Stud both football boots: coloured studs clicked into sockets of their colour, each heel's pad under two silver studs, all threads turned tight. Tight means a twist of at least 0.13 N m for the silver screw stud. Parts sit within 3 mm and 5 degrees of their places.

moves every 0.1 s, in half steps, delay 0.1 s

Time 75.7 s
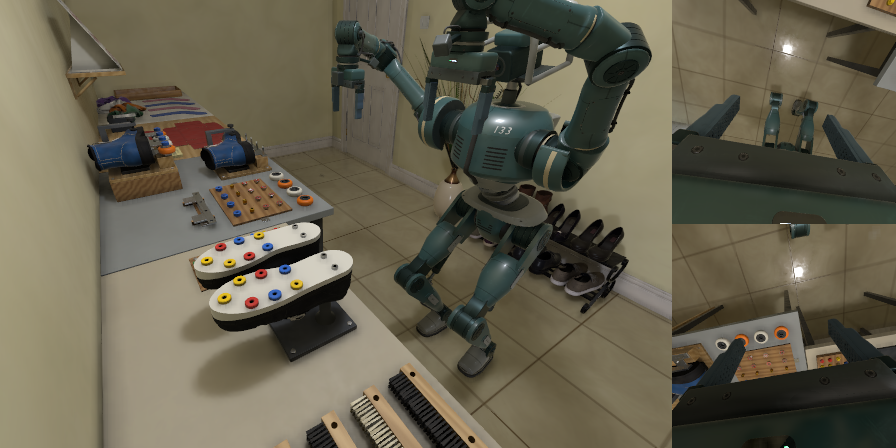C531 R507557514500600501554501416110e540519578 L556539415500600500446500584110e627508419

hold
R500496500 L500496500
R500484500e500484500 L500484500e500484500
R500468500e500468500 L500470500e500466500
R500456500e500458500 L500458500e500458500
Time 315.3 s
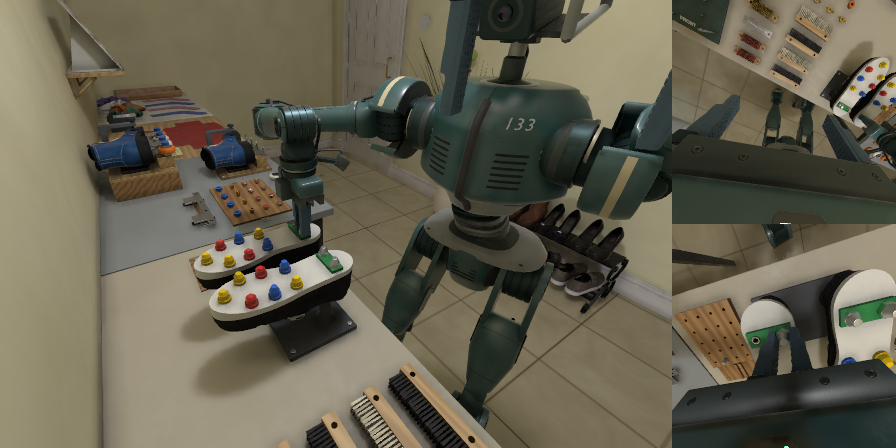C531 R482589394500600500532500405016e457549463 L533511308500600500426500568110e601481330

R502500499500608500500
R503500498500606500500
R503500498500606500500
R503500498502606499500
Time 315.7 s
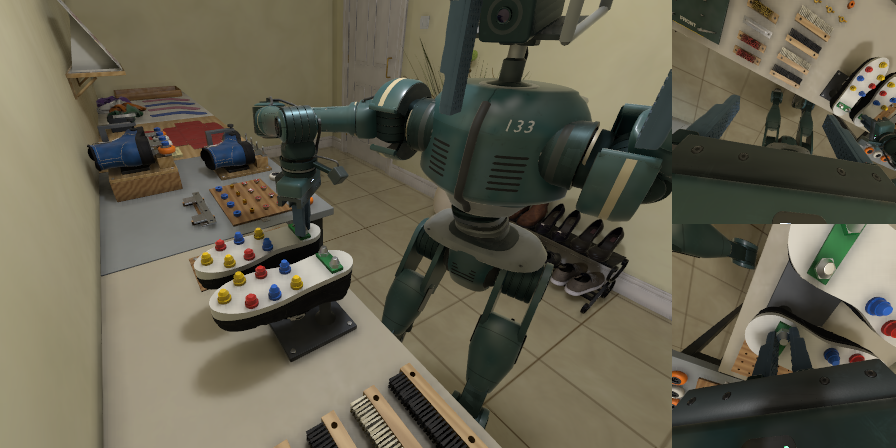C531 R482589394499600500454500411016e457549463 L533511308500600500426500568110e600481330

R503500498500608497500
R503500498499608498500e501494502
R502500496500606500500
R502500496500606500500
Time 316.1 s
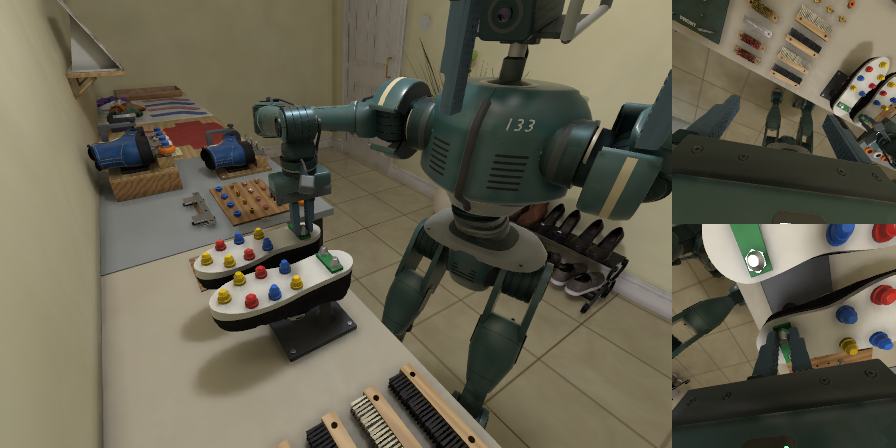C531 R482589394500600500404500472016e457548463 L533511308500600500426500568110e601481329

R502500496499606498500
R500500497499606498500
R500500497500606500500
R500500497500608500500e500494497
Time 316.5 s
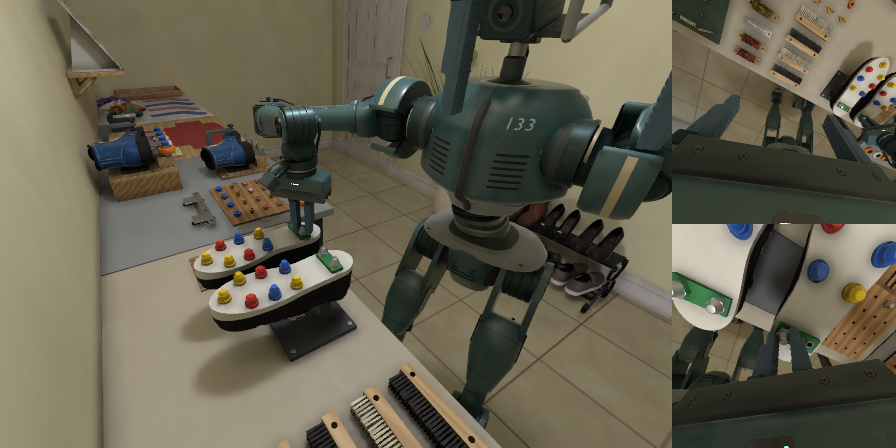C531 R482589394500600500409500541016e457548464 L533511308500600500426500568110e601481329

R500500497500608500500
R500500497500608500500
R500500497502606499500
R500500497502608499500
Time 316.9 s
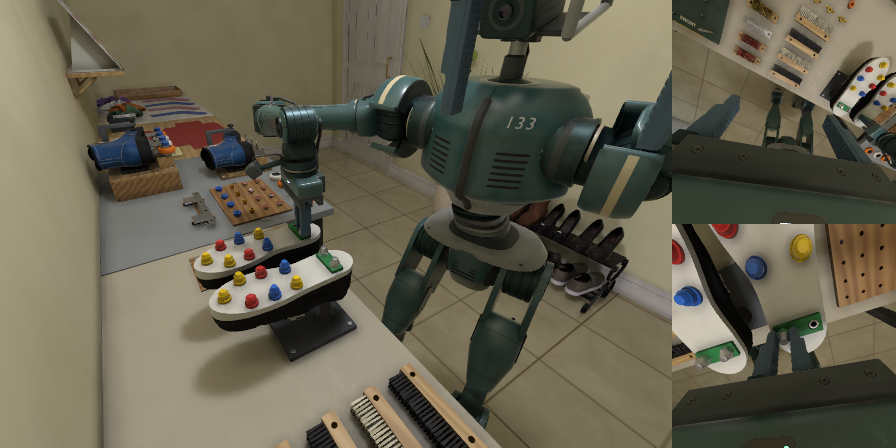C531 R482589394500600500476500597016e457548463 L533511308500600500426500568110e601480329

R500500497500608500500
R500500497500606500500e498494504
R499500498500606500500 Le498502504
R499500498500582500500
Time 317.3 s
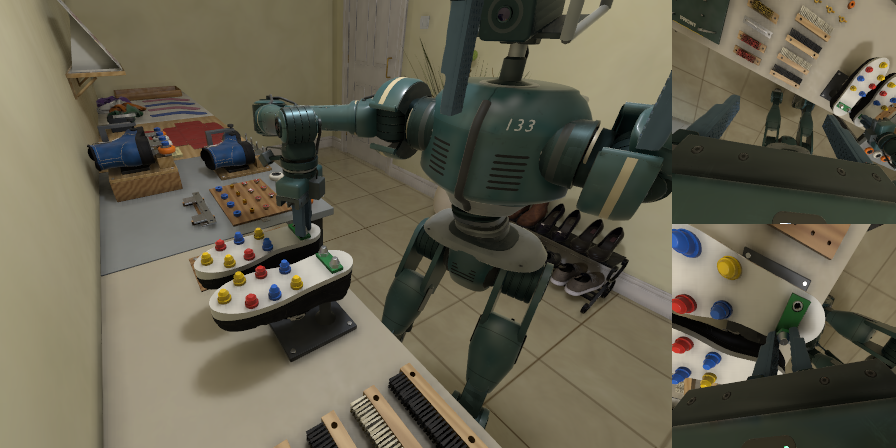C531 R482589394500600500554500584016e457547464 L533512308500600500426500568110e601481330

R500500500500540500500
hold
hold
hold
R500500500500500500510
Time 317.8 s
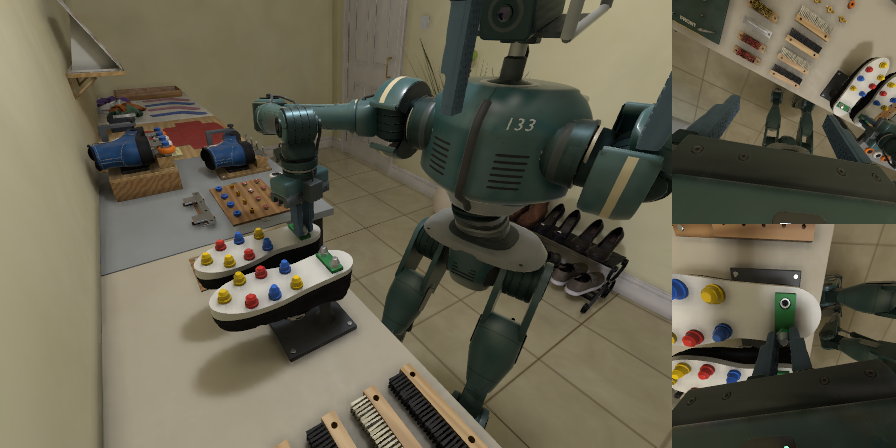C531 R482589394500600500568500574016e457546464 L533511308500600500426500568110e601480330

hold
hold
hold
R500500500500476500500
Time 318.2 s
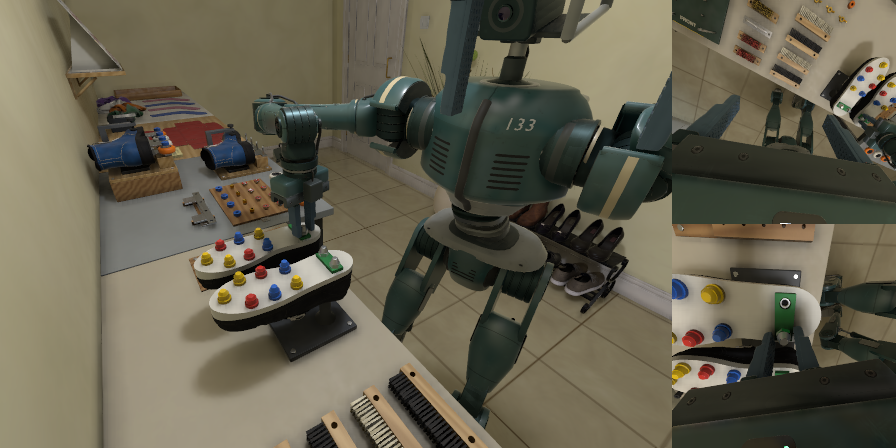C531 R482589394500600500568500574026e457546464 L533511308500600500426500568110e601480330

R500500500500434500500
R500500500500404500500
R499500498500396500500
R500500500500394500500
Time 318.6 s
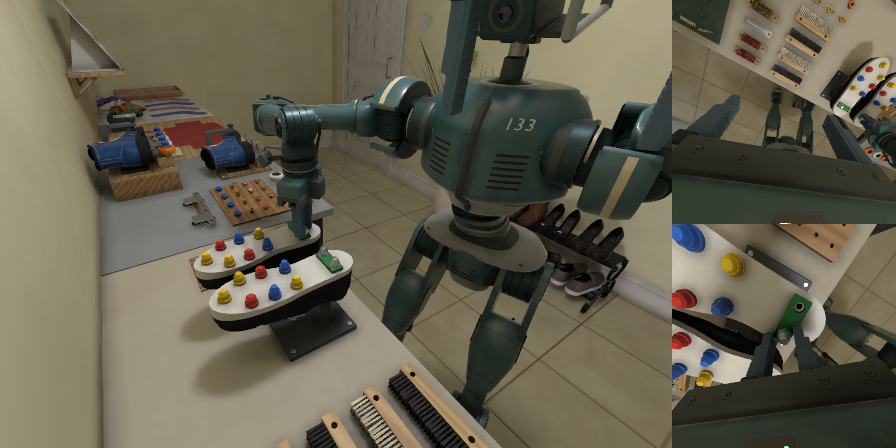C531 R482589393500600500511500599026e457547463 L533511308500600500426500568110e601480330

R500500500499394498500
R500500500497394500500
R500500500498394501500
R500500500498394501500
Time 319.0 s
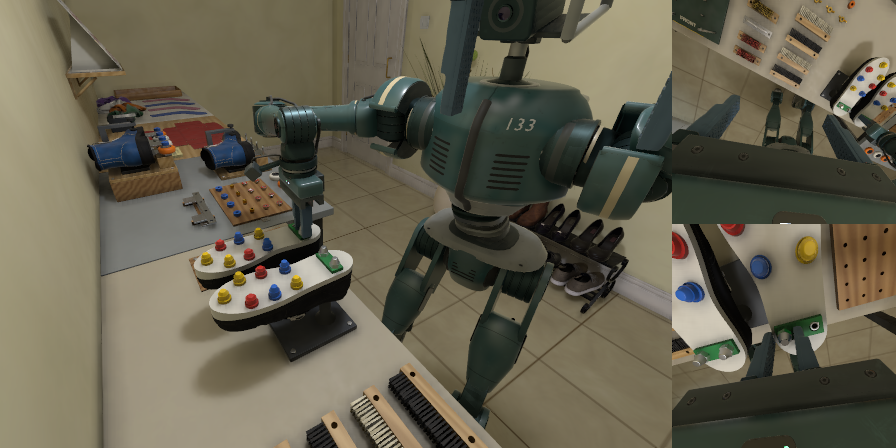C531 R482589394500600500436500577026e457548463 L533511308500600500426500568110e601480330

R500500500500394500500e500496497
R500500500500394500500
R500500500498394501500
R500502500498392501500
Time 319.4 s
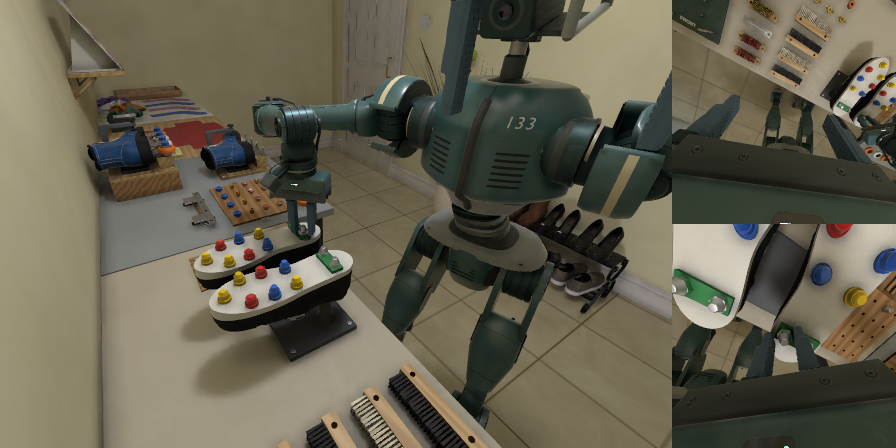C531 R482589393500600500400500506026e457548463 L533511308500600500426500568110e601480330

R500500500500396500500
R500498500500396500500
R500500500499396498500e499496506
R500500500499394498500
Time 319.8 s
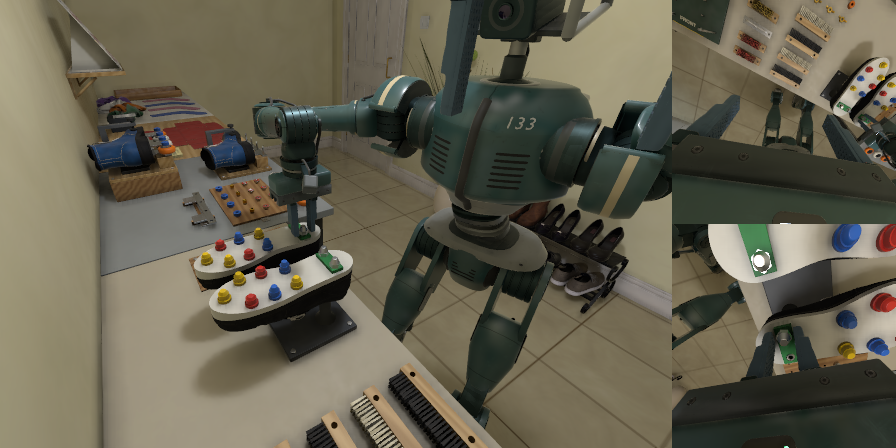C531 R482589394500600500426500433026e457548463 L533511308500600500426500568110e601480330

R500500500498394501500
R500500500498394501500
R500500500500394500500
R500500500500396500500
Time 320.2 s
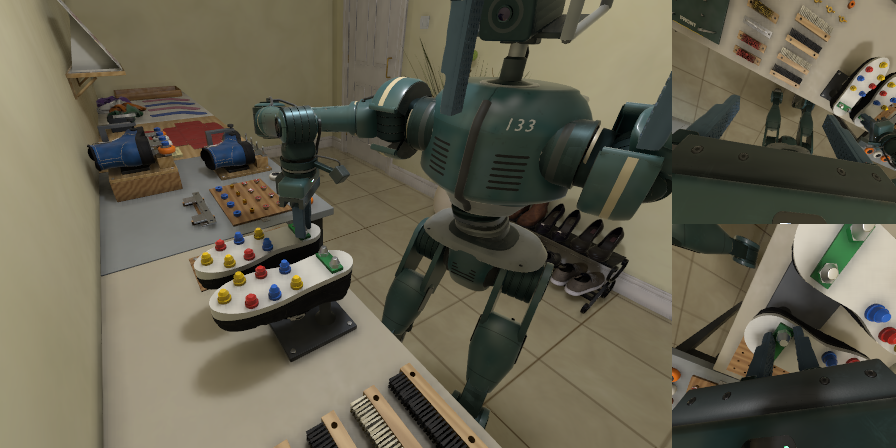C531 R482589394500600500498500400026e457549463 L533511308500600500426500568110e601481330

R500500500500396500500e500496497
R500500500498394501500
R500500500498392501500
R500500500500394500500
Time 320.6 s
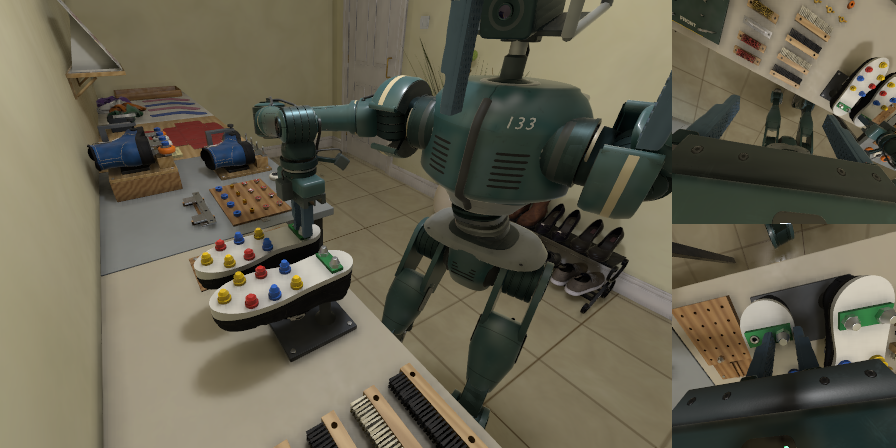C531 R482589394500600500570500429026e457549463 L533511308500600500426500568110e601480330

R500500500500396500500
R500500500500420500500
R500500500500460500500
hold
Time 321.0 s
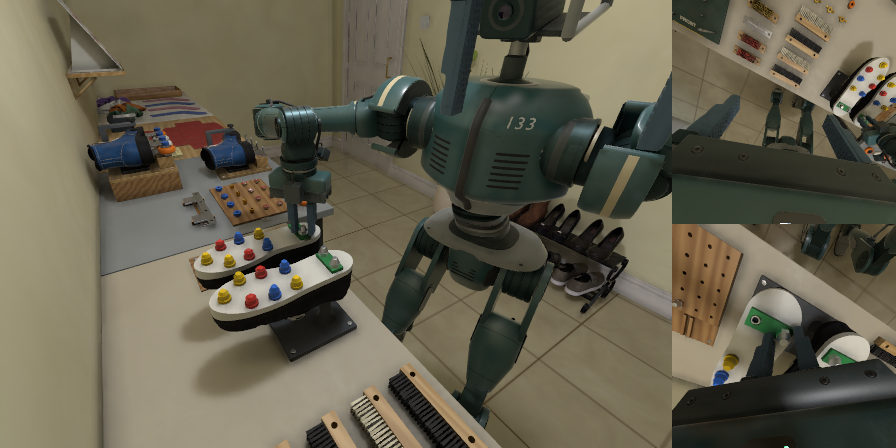C531 R482589394500600500598500478026e457550463 L533511308500600500426500568110e601480330

hold
R500500500500500500474
hold
hold
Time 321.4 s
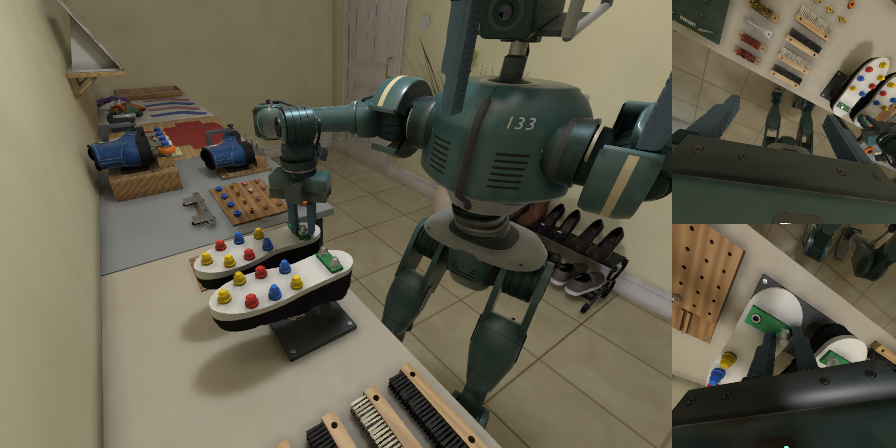C531 R482589394500600500598500479017e457550463 L533511308500600500426500568110e601480330

R502500499
R502500499500508500500
R502500499500546500500e498492504
R502500499500586500500
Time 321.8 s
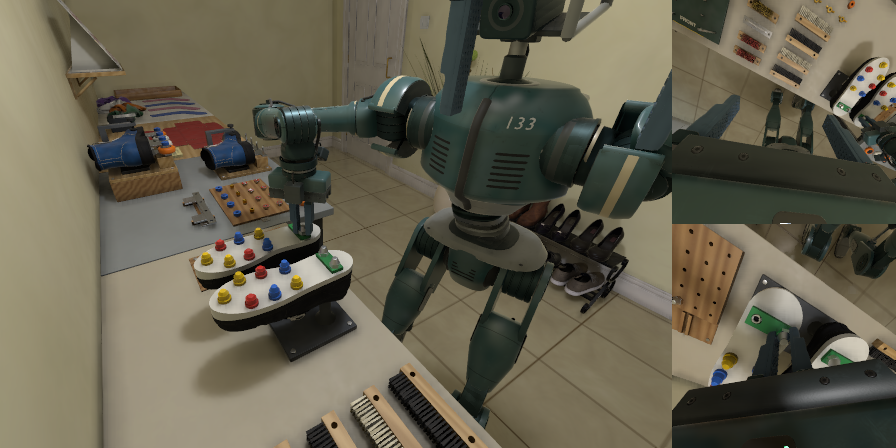C531 R482589394500600500594500465016e457549463 L533511308500600500426500568110e601481330

R502500499500604500500
R502500499500604500500
R502500499502606499500
R502500499502608499500
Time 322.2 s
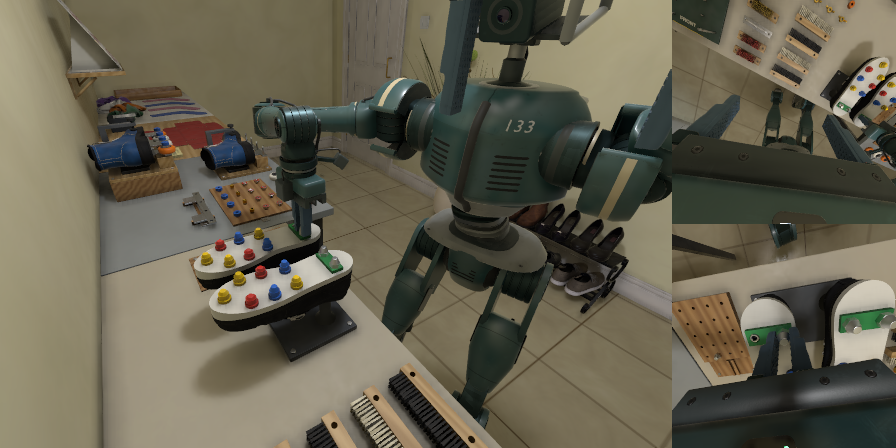C531 R482589394500600500541500409016e457549463 L533511308500600500426500568110e600481330

R502500499500606500500
R502500499500606500500
R502500499502608499500e500494500
R503500498502608499500
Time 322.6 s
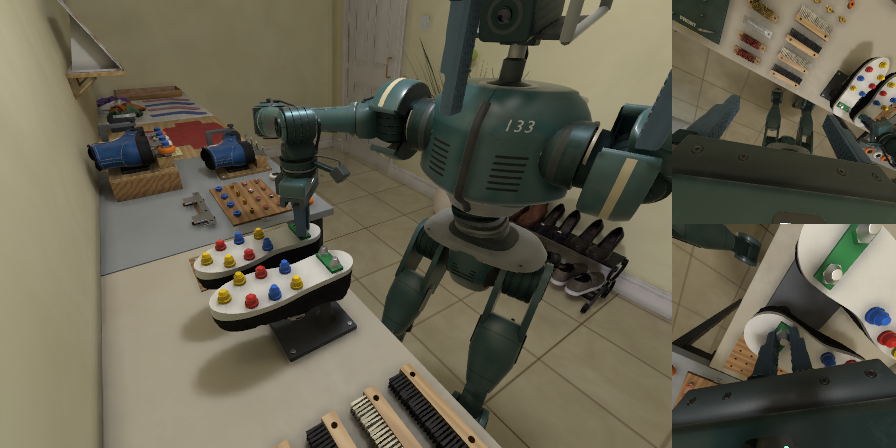C531 R482589394500600500462500407016e457548464 L533511308500600500426500568110e601481330

R503500498500606500500
R503500498500606500500
R503500498502606499500
R500500497502606499500
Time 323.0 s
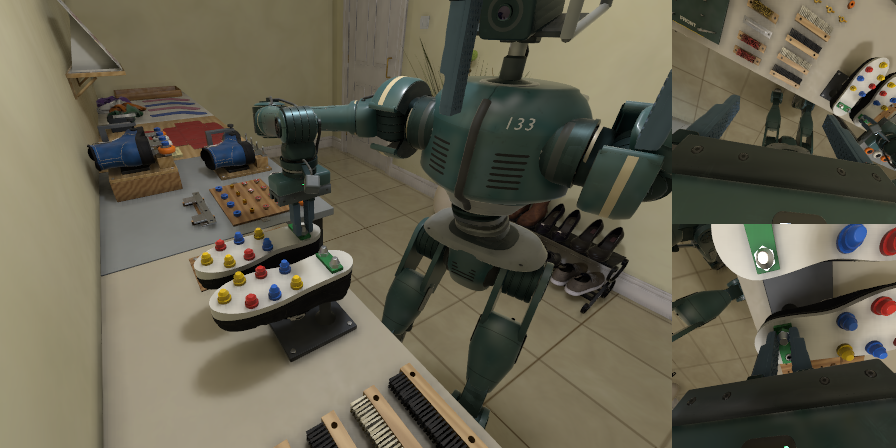C531 R482589394500600500407500463016e457548463 L533511308500600500426500568110e601480330

R500500497500608500500
R500500497500608500500e500494500
R500500497500608500500
R500500497500608500500
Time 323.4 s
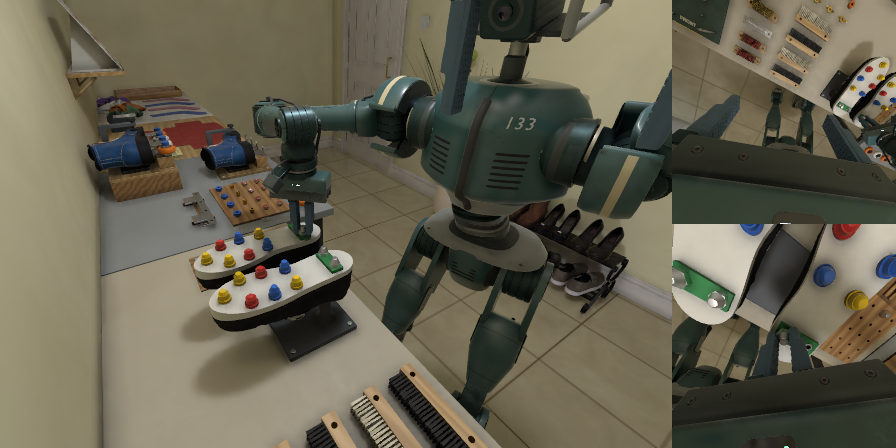C531 R482589394500600500409500541016e457548464 L533511308500600500426500568110e601480330

R500500497500608500500
R500500497500606500500
R500500497500606500500
R500500497502608499500e498494501
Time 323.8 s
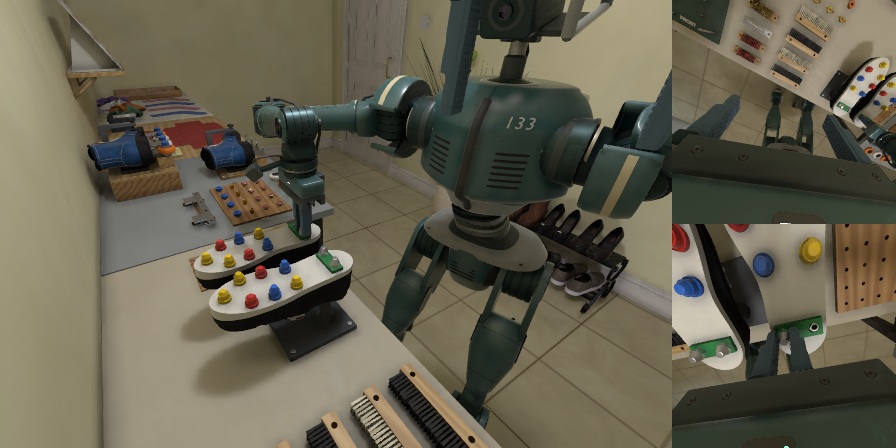C531 R482589394500600500466500594016e457548464 L533511308500600500426500568110e601480330

R500500497502608499500
R500500497500606500500
R500500497500606500500
R500500497502600499500
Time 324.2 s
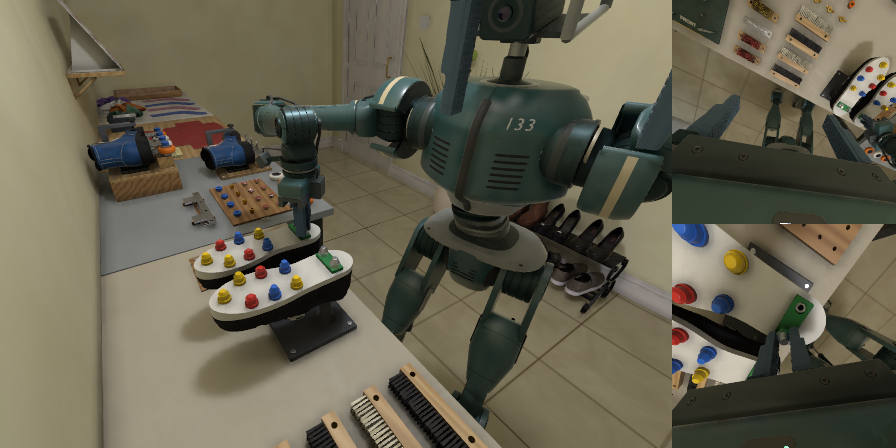C531 R482589394500600500545500589016e457547464 L533511308500600500426500568110e601480330

R500500497502562499500
hold
R502500499500504500500
hold
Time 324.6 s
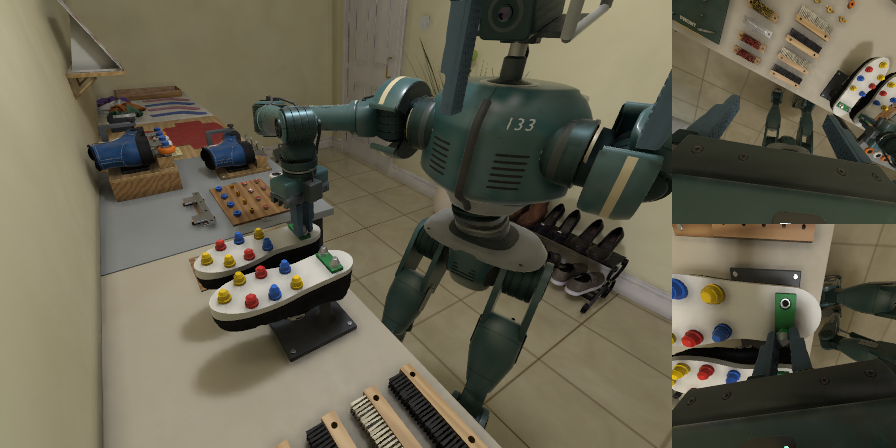C531 R482589394500600500568500574016e457548463 L533511308500600500426500568110e601480330

hold
R502500499500500500510
hold
hold
hold
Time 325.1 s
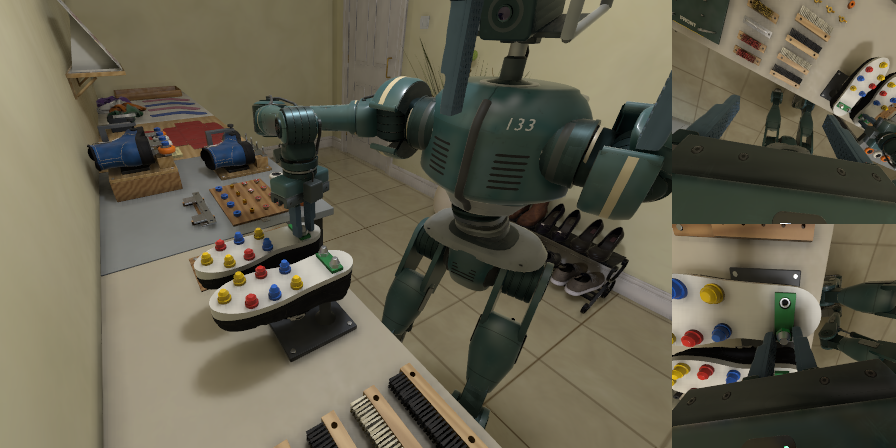C531 R483589393500600500568500574026e457548463 L533511308500600500426500568110e601480330

R498500501500492500500
R498500501500456500500
R500500500500416500500
R500500500498398501500e500496503
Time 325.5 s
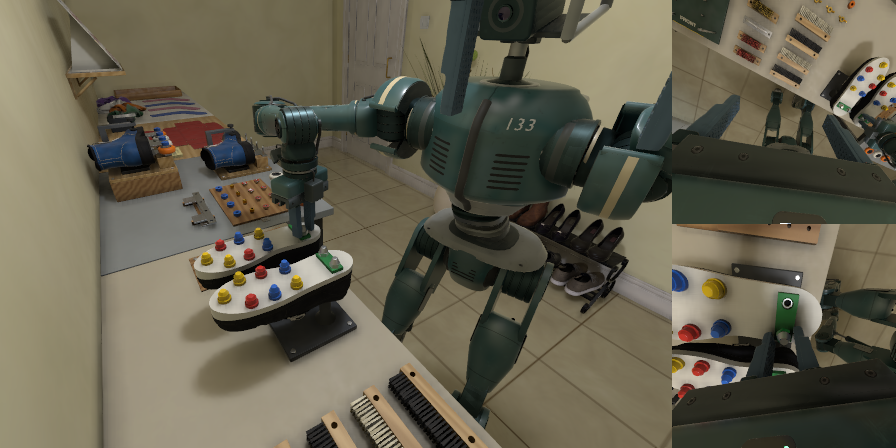C531 R482589394500600500548500587026e457548463 L533511308500600500426500568110e601480330

R500500500497394500500
R500500500499394498500
R500500500500396500500
R499500498498394501500
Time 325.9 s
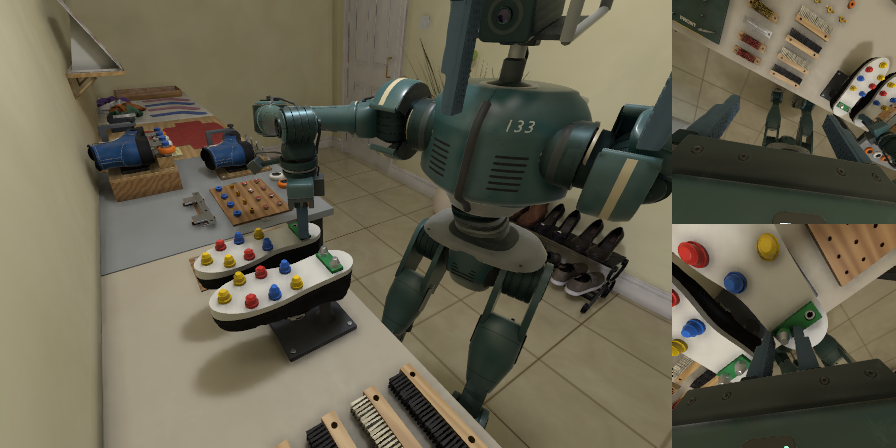C531 R482590394501600500471500596026e457548463 L533511308500600500426500568110e600481330

R500500500498394501500e500496503
R500500500500396500500
R500500500500394500500
R500500500498396501500
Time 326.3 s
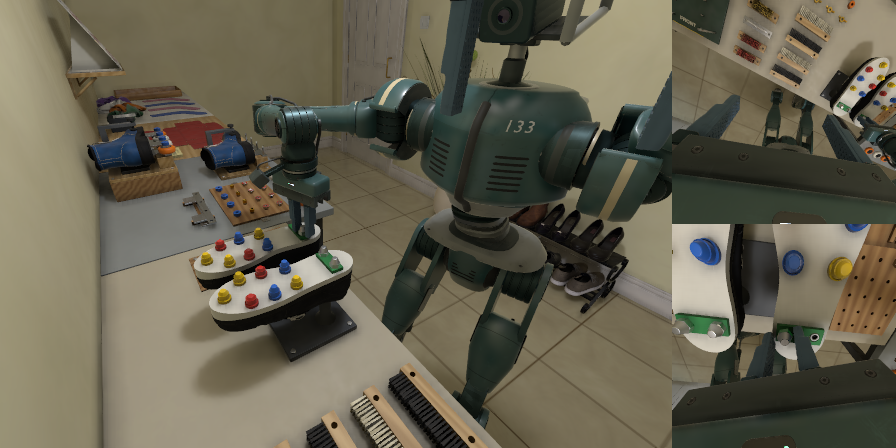C531 R482589393500600500411500546026e457548463 L533511308500600500426500568110e600481330

R500500500498394501500
R500500500500394500500
R500500500500392500500e500496503
R500500500499394498500
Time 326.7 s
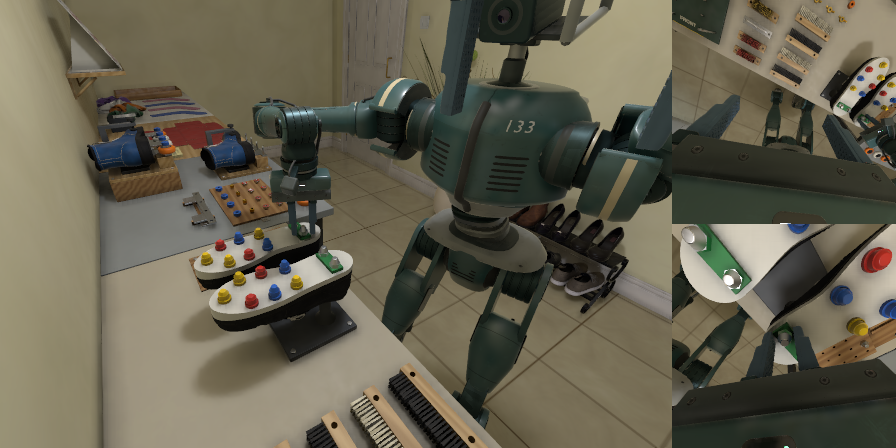C531 R482589393500600500406500467026e457548463 L533511308500600500426500568110e601481330

R500500500499396498500
R500500500498396501500
R500500500498394501500
R500500500500394500500
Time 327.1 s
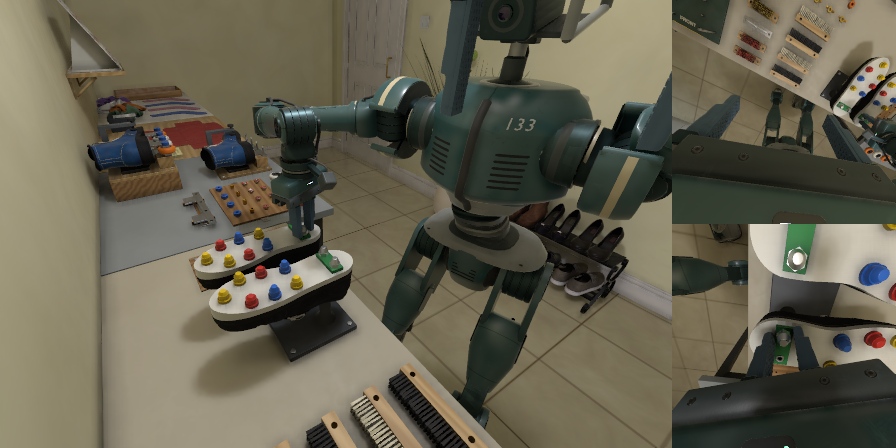C531 R482589393500600500458500409026e457549463 L533511308500600500426500568110e601480330

R500500500500396500500e500496497
R500500500498394501500
R500500500498394501500
R500500500500394500500
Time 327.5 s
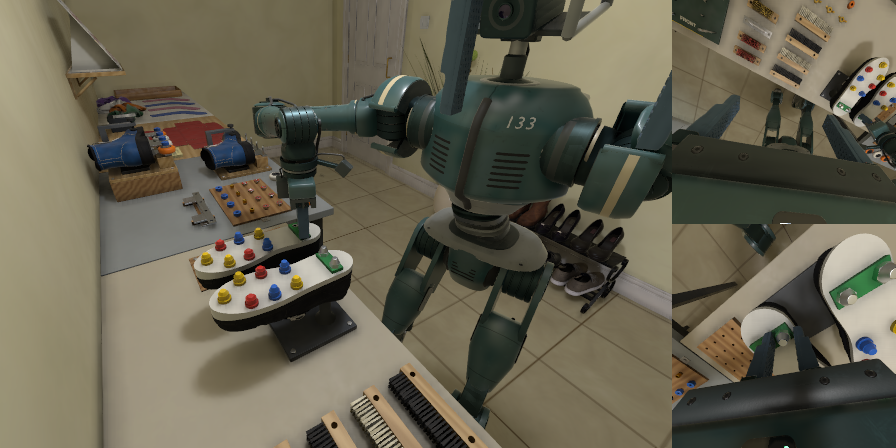C531 R482589393500600500527500404026e457548463 L533511308500600500426500568110e601480330

R500500500500394500500
R500500500500394500500
R500500500500402500500
R500500500500438500500
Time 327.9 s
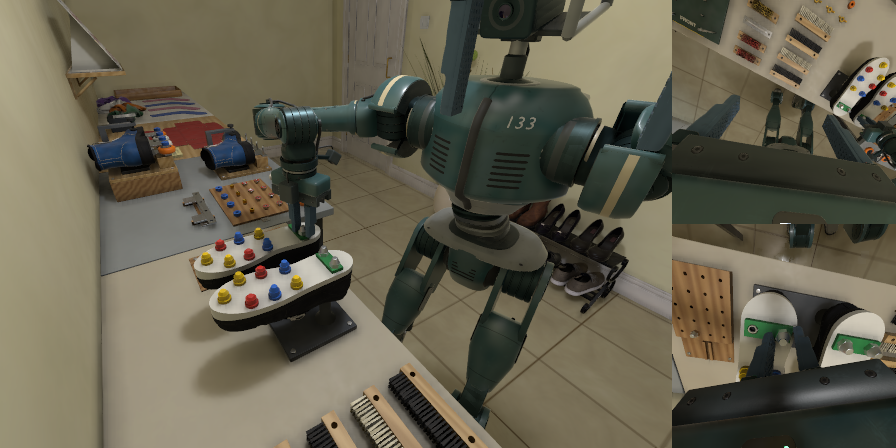C531 R482589393500600500592500461026e457550463 L533511308500600500426500568110e601480330

R500500500500478500500
hold
hold
R500500500500500500474
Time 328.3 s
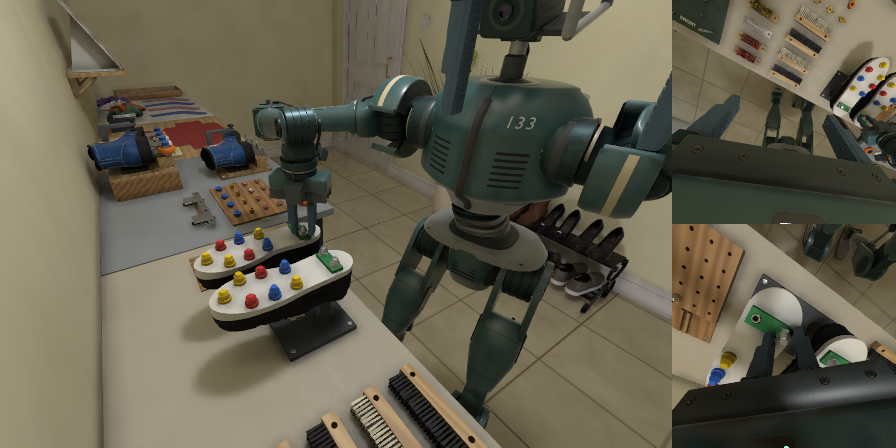C531 R482589393500600500598500479026e457550463 L533511308500600500426500568110e601480330

hold
hold
hold
R502500499500508500500e498492504
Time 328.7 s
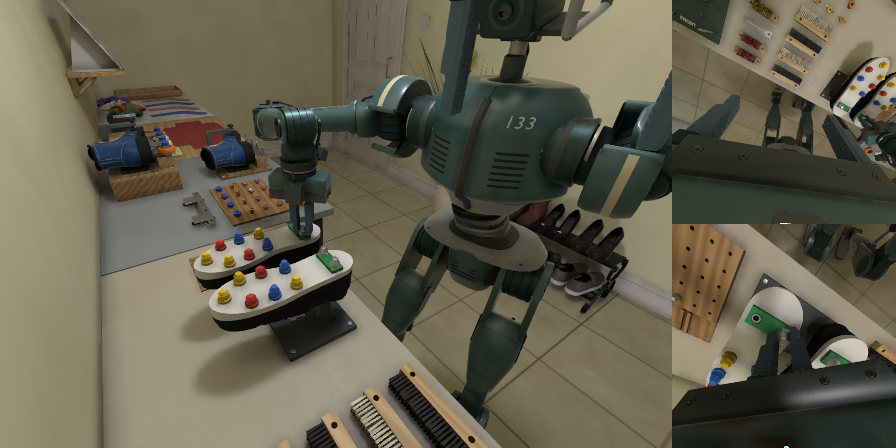C531 R482589393500600500598500479016e457550463 L533511308500600500426500568110e601480330

R502500499500546500500
R502500499500586500500
R502500499500604500500
R502500499500606500500
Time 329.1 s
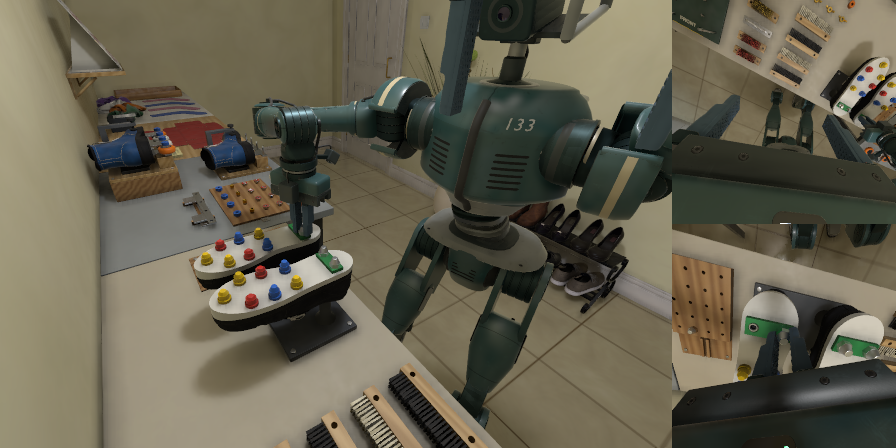C531 R482589394500600500574500432016e457549463 L533511308500600500426500568110e601480330

R502500499500608500500
R502500499502606499500
R502500499502606499500
R503500498500606500500e500494497
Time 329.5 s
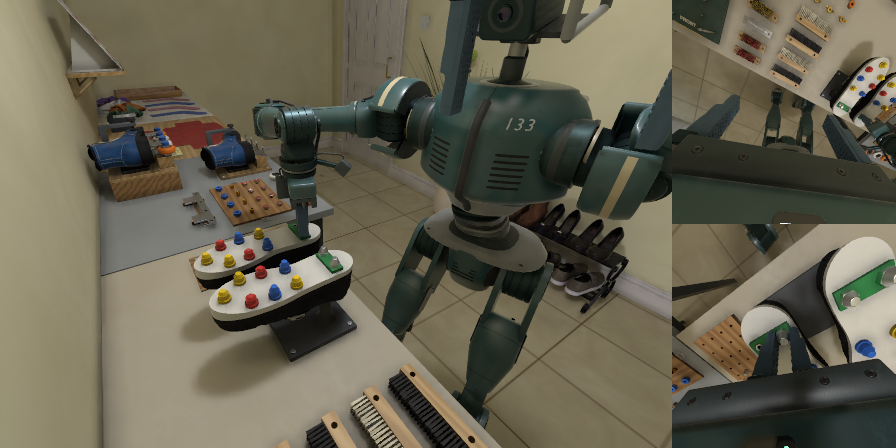C531 R482589394500600500512500401016e457549463 L533511308500600500426500568110e601480330

R503500498500608500500
R503500498500608500500
R503500498500606500500
R503500498500606500500
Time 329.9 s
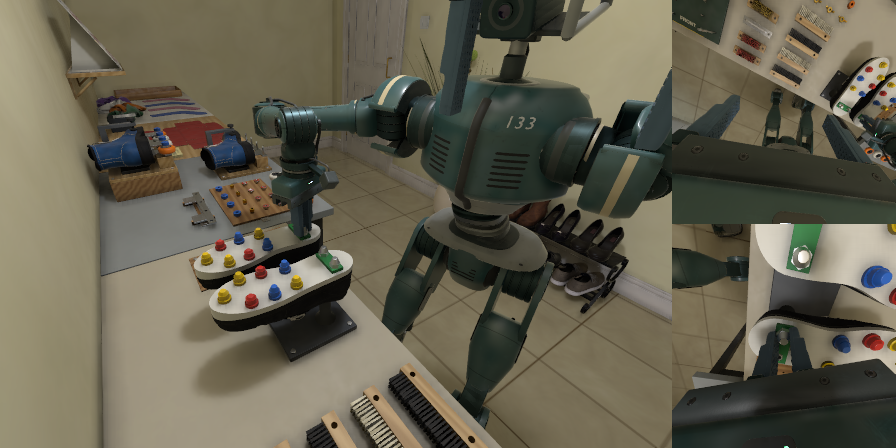C531 R482589394499600500430500429016e457549463 L533511308500600500426500568110e601480330

R502500496500608497500
R502500496500608497500e500494497
R502500496500608500500
R502500496500608500500
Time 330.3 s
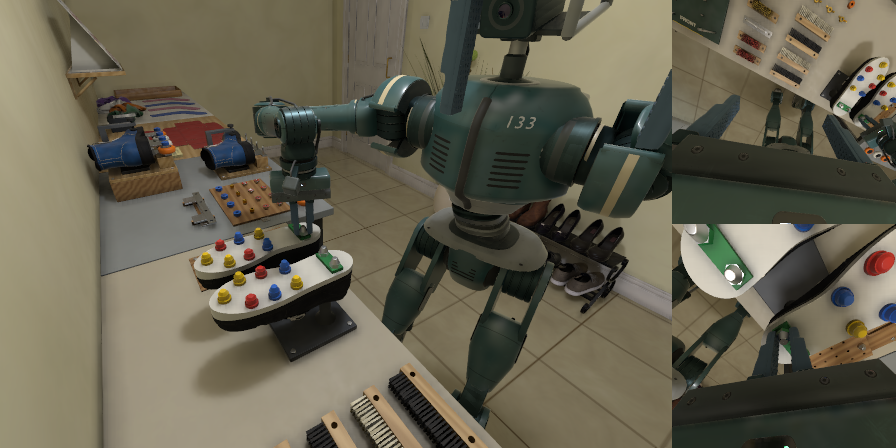C531 R482590394500600500400500502016e457548464 L533511308500600500426500568110e601480330

R502500496500608500500
R500500497500606500500
R500500497500606500500
R500500497500608500500e500494497
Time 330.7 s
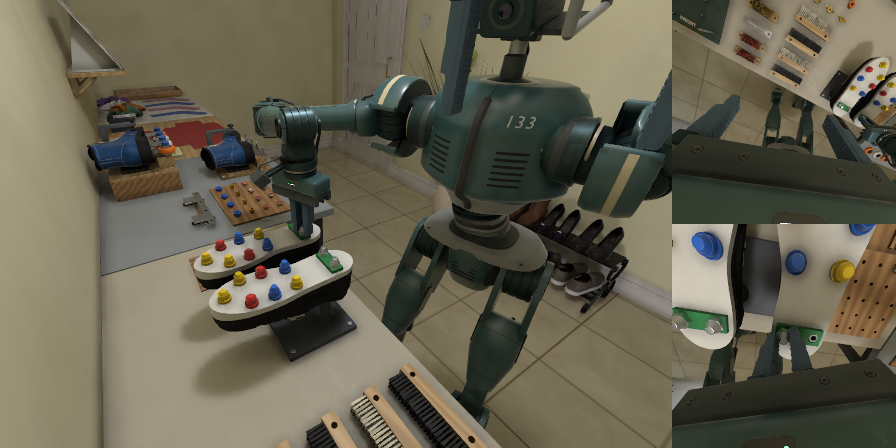C531 R482590394500600500432500573016e458548464 L533511308500600500426500568110e601480330

R500500497500608500500
R500500497502608499500
R500500497502608499500
R500500497500608500500
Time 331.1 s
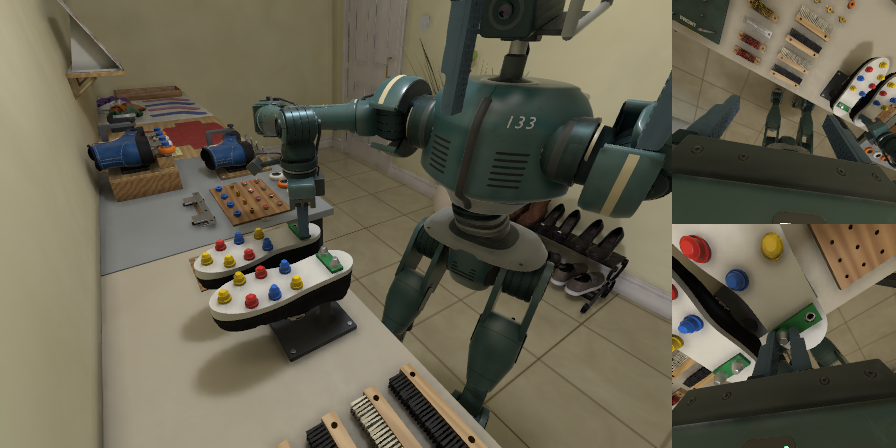C531 R482590394500600500506500600016e457548464 L533511308500600500426500568110e601480330

R499500498500606500500
R499500498502600499500e498494501
R499500498502564499500
hold
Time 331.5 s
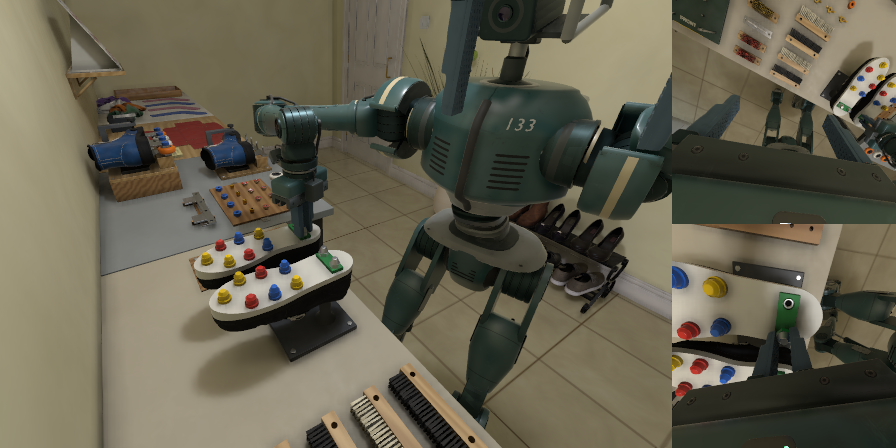C531 R482590394500600500567500575016e457547464 L533512308500600500426500568110e600481330

hold
R500500500500500500500
hold
R500500500500500500510
hold
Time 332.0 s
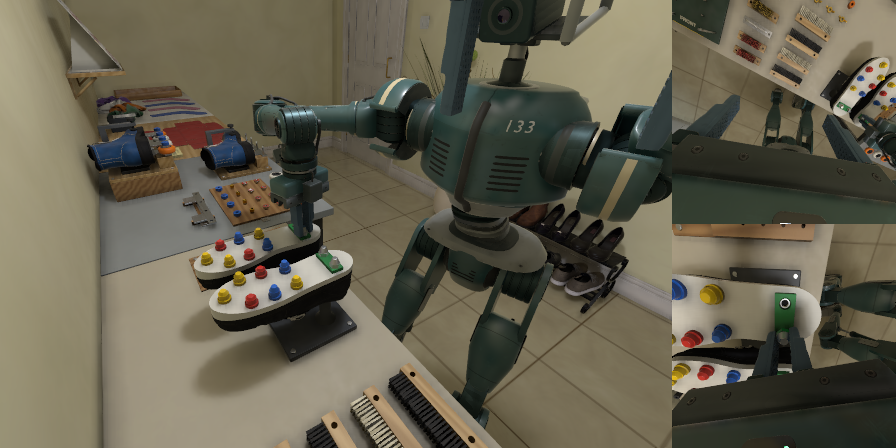C531 R482590394500600500568500574016e457547464 L533511308500600500426500568110e600481330

hold
hold
R500500500500492500500
R500500500500456500500
